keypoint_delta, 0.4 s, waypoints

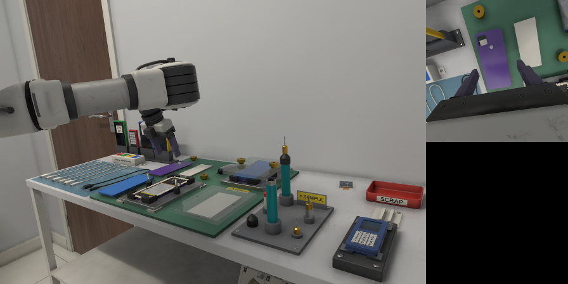R -176 239 1016, 21 94 25, 77 0 -64, 84. Base. Camera 1169, -2 21 98, 100 8 0

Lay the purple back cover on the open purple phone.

R498502516502500503500501501 B500500500
